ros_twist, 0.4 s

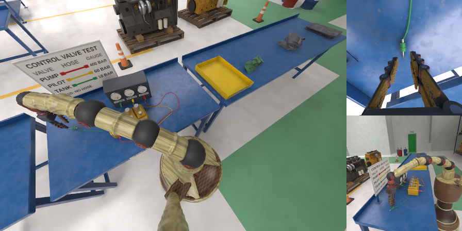R 824 395 86, 12 12 -99, -70 71 0, 30. Base. Camera 27 148 822, 33 -37 -87, -74 -67 1

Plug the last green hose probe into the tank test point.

twist: {linear: {x: 0.002, y: 0.002, z: -0.009}, angular: {x: 0.00, y: 0.00, z: 0.00}}
gripper: {position: 0.030}
cmd_vel: {linear: {x: 0.000, y: 0.000}, angular: {z: 0.000}}
